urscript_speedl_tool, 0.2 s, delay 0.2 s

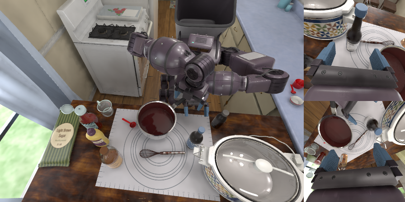R 143 491 334, 0 100 0, 81 0 -59, 94. L 222 675 363, -2 45 -89, -100 -1 2, 94. Camera 861, -2 83 56, 100 2 0

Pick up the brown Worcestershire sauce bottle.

speedl(in_tool([0.043, 0.114, 0.081, -0.01, -0.01, 1.80]), a=5) # right
rq_move(0) # right
speedl(in_tool([0.000, 0.000, 0.003, 0.00, 0.00, 0.00]), a=5) # left
rq_move(0) # left
